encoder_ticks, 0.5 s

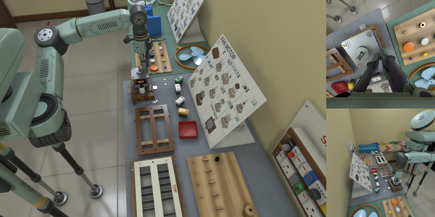R joints -98 111 82 93 69 96 -155, 573 381 130, 0 0 -100, 39 92 0, 7. Torso joints 554. Base. Camera 571 -477 770, 6 66 -75, 99 -14 -4
938,3306,2980,3109,2834,3143,280,7,554,0,0,2048

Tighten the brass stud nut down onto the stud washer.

962,3239,2925,3094,2896,3207,977,0,554,0,0,2048
